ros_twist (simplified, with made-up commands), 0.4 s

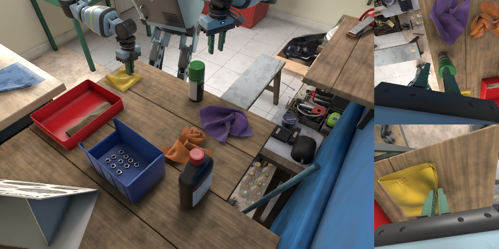R 458 30 17, 13 -3 -99, -96 24 -14, 8. L 482 450 255, 0 0 -100, 79 -61 0, 30. Base. Camera 1253 670 750, -60 -26 -75, -39 92 -1

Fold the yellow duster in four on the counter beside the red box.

right_twist: {linear: {x: -0.002, y: 0.004, z: 0.010}, angular: {x: 0.01, y: -0.01, z: 0.00}}
right_gripper: {position: 0.007}
left_twist: {linear: {x: 0.000, y: 0.000, z: 0.000}, angular: {x: 0.00, y: 0.00, z: 0.00}}
left_gripper: {position: 0.030}
cmd_vel: {linear: {x: 0.000, y: 0.000}, angular: {z: 0.000}}
